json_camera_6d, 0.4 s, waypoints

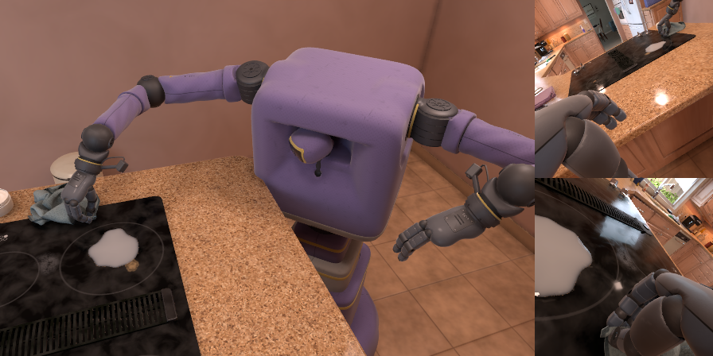R -457 98 1061, -3 82 57, -50 48 -72, 0, tips 17 29 105, 26 41 106, 7 41 106. L 300 129 810, -12 64 75, 94 -17 30, 83, tips 17 11 104, 26 -92 107, 7 -92 107. Camera 732, 3 -81 -58
{"right": {"position": [-0.457, 0.098, 1.061], "rotation": [0.865, 0.311, -0.395, -0.501, 0.481, -0.719], "gripper": 0.000, "thumb": [0.017, 0.029, 0.105], "index": [0.026, 0.041, 0.106], "middle": [0.007, 0.041, 0.106]}, "left": {"position": [0.300, 0.129, 0.810], "rotation": [-0.324, -0.745, 0.583, 0.938, -0.172, 0.302], "gripper": 0.083, "thumb": [0.017, 0.011, 0.104], "index": [0.026, -0.092, 0.107], "middle": [0.007, -0.092, 0.107]}}

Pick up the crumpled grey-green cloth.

{"right": {"position": [-0.454, 0.092, 1.055], "rotation": [0.865, 0.311, -0.395, -0.501, 0.483, -0.718], "gripper": 0.000, "thumb": [0.020, 0.050, 0.097], "index": [0.026, 0.026, 0.097], "middle": [0.007, 0.032, 0.102]}, "left": {"position": [0.300, 0.129, 0.810], "rotation": [-0.325, -0.745, 0.583, 0.938, -0.172, 0.302], "gripper": 0.083, "thumb": [0.017, 0.011, 0.104], "index": [0.026, -0.092, 0.107], "middle": [0.007, -0.092, 0.107]}}
